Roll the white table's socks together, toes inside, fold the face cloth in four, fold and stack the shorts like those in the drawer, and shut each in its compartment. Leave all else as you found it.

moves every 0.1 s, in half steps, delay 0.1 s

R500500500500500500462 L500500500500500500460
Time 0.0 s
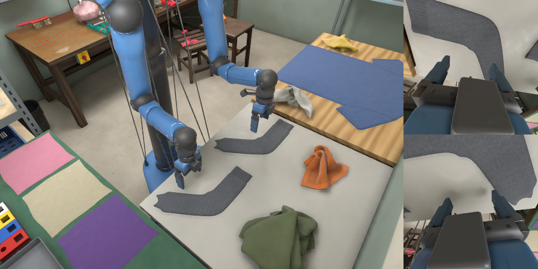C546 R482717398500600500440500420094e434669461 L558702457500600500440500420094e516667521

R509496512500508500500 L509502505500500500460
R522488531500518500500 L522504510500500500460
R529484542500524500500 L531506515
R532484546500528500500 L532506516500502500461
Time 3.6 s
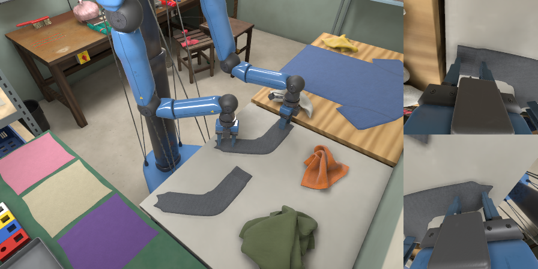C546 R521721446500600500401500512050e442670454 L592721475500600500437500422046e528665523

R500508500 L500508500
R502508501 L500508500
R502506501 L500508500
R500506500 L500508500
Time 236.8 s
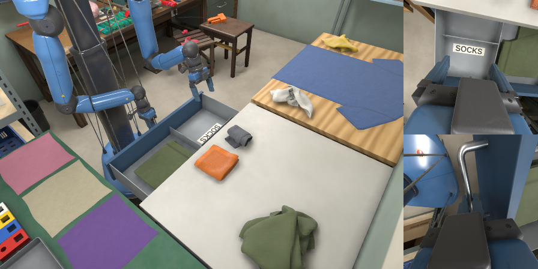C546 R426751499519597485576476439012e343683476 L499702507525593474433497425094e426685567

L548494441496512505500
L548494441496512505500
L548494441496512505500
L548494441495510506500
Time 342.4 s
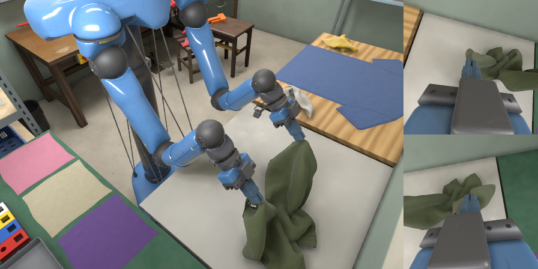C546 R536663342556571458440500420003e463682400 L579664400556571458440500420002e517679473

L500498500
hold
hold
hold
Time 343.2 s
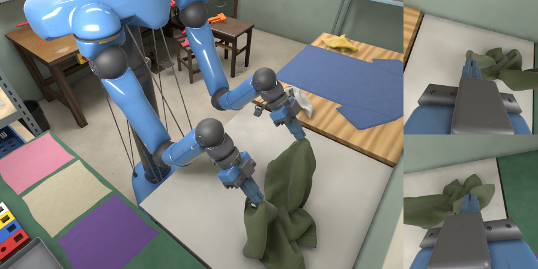C546 R536663342556571458440500420003e463682400 L580663400556571458440500420002e517679473

hold
hold
R500498500
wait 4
R497492502498500497500 L510490520498500497500
R492486503494500495500 L521484539496500495500
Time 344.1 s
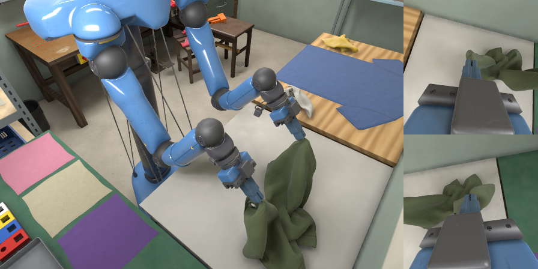C546 R536663342556571458440501420003e463682400 L580663400556571458440500420002e517679473

R492482503492500493500 L523482545495502494500
R492482503494500492500 L525482547495502494500
R492484503495500494500 L525482544495500494500
R491484502495500494500 L524484542495500494500
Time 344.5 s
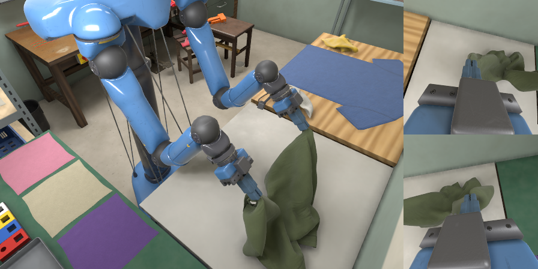C546 R534659343560567455440500420003e461683401 L585660410559567455439500420002e519681478

R493484500494500492500 L525482544495500494500
R494484502494500492500 L525482544496500491500
R494484505495500494500 L525484547496500491500
R492486506495500494500 L525488547495500494500
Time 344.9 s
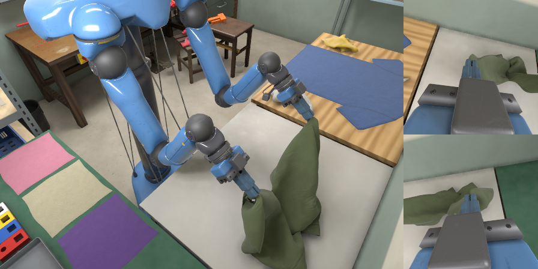C546 R533656343563561453440500420003e460684402 L590656419562562452439500421002e521683483

R494488505494502492500 L525488547495500494500
R494488505494502492500 L525488547494498492500
R494488505494500492500 L525488547494500492500
R494488505494500495500 L524488542494500492500
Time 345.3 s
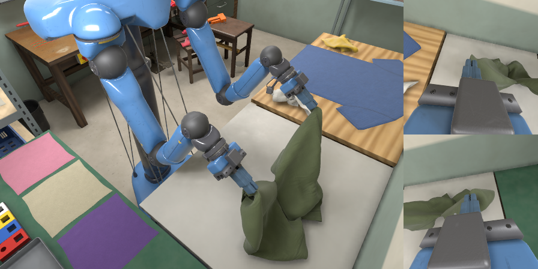C546 R531654344566556450439500420003e458686404 L596654429566557450440500420002e522685489

R495492504496500498500 L515492526
R498496501499500498500 L504496509
hold
hold
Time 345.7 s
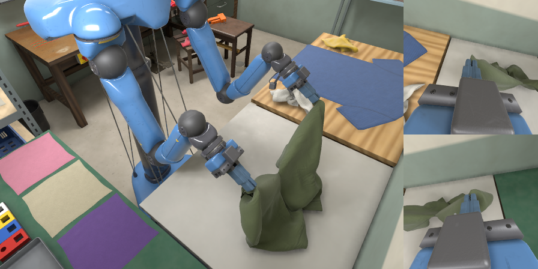C546 R531652345567553448440499420003e456687405 L599652436568553449440500420002e523686493

hold
hold
hold
R498496501 L498496501
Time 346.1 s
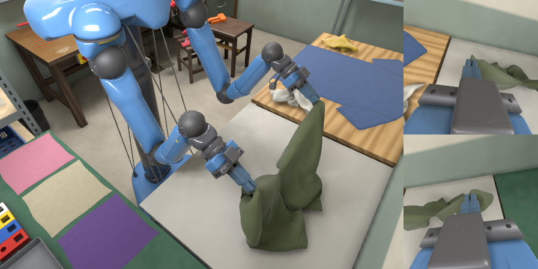C546 R531652345567553448439500420003e456687405 L599652435568553449440500420002e523686493

R500488500e500490500 L498488501e500490500
R500478500e498478501 L500478500e500478500
R498468501e498468501 L500468500e498468501
R498460501e500462500 L498460501e500462500
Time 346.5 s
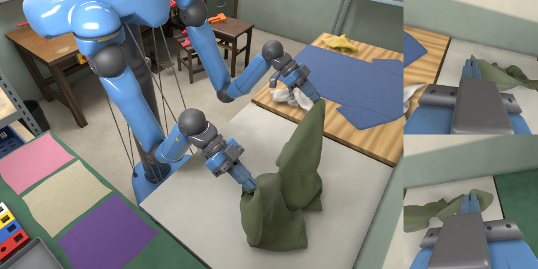C546 R531649345567553448439500420003e457682405 L599649435568553449440500420002e523682493

R498450501e504456495 L498452501e505456496
R498450501e504456495 L498450501e506456495
R500454500e502458496 L498454501e506458498
R500460500e500462500 L500460500e501462502
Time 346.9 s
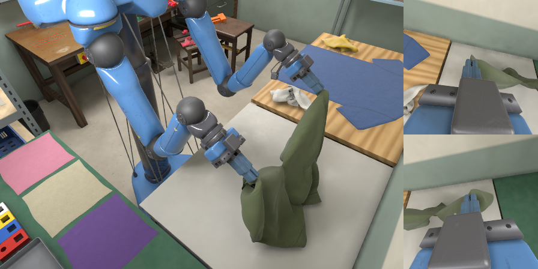C546 R531639345567553448440500420003e457675404 L599639435568553449440500420002e524674492

R498462501e498462501 L501462502e500462503
R498460501e498462501 L500460503e501460502
R498460501e498460501 L498460501e498460501
R498460501e498460501 L498460501e498460501
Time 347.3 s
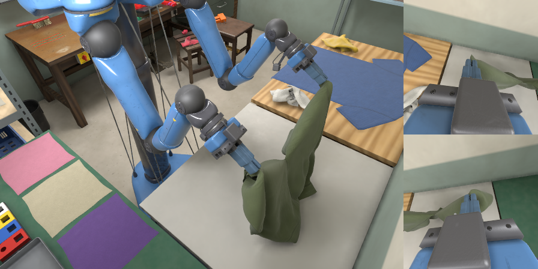C546 R531630345567553448439500420003e458666404 L599630435568553449440500420002e524665492

R498458501e500460500 L498458501e500460500
R500458500e500460500 L498458501e500460500
R500458500e500460500 L500458500e500460500
R498458501e499460498 L500458500e500460500
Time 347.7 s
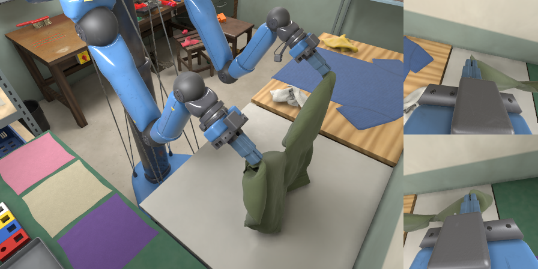C546 R531621345567553449439500420003e457657404 L599621435568553449440500420002e524656492

R498460501e498462501 L498460501e498462501
R497460500e498462501 L498462501e498462501
R497458500e499460498 L498458501e500460500
R498460501e498460501 L498460501e500460500
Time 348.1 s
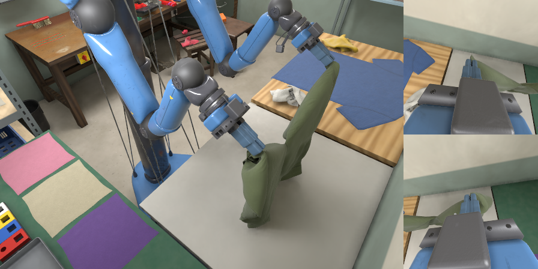C546 R531613345567553449439500420003e457648404 L599613435568553449440500420002e524648492

R500458500e500460500 L500458500e500460500
R500458500e500460500 L500458500e501460502
R498460501e498460501 L500460503e500460503
R498464501e495462504 L500464503e496462505
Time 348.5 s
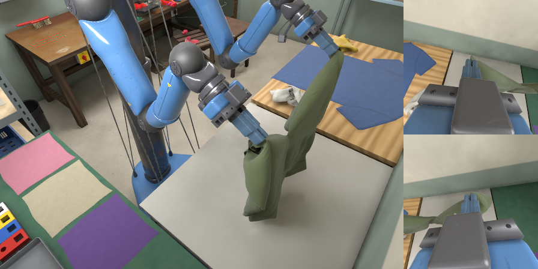C546 R531603345567553448439500420003e458639404 L599603435568553449440500420002e524638492

R498470501e492464506 L498470501e492464506
R498480501e494476505 L498480501e494476505
R498488501 L498490501
hold
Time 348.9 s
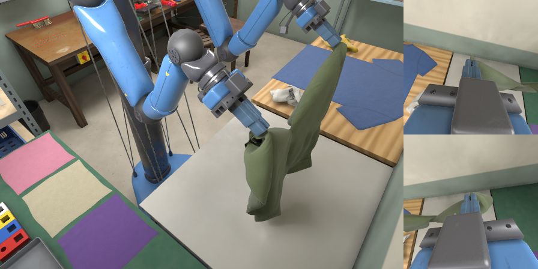C546 R531597345567553449440500420003e456632405 L599597435567553449440500420002e523631493

hold
hold
hold
hold
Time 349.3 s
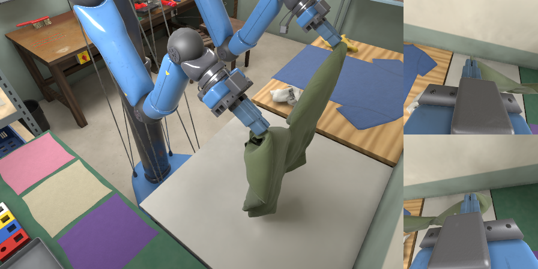C546 R531597345567553449439500420003e456632405 L599597435568553449440500420002e523631493

hold
hold
hold
hold
